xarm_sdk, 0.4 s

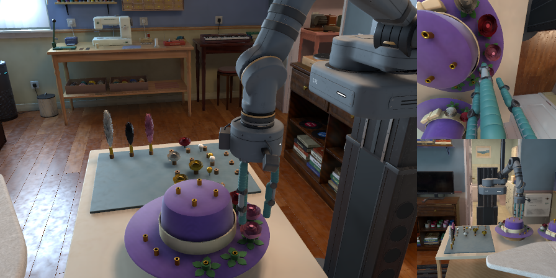R 430 254 899, 1 0 -100, -77 -64 0, 51. Camera 652 831 1336, -20 -89 -41, -98 22 0
arm.set_servo_cartesian([430.4, 254.0, 899.2, -179.8, -0.4, -50.1])
arm.set_gripper_position(337)

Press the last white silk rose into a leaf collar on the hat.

arm.set_servo_cartesian([449.8, 166.0, 949.9, -180.3, -0.2, -40.6])
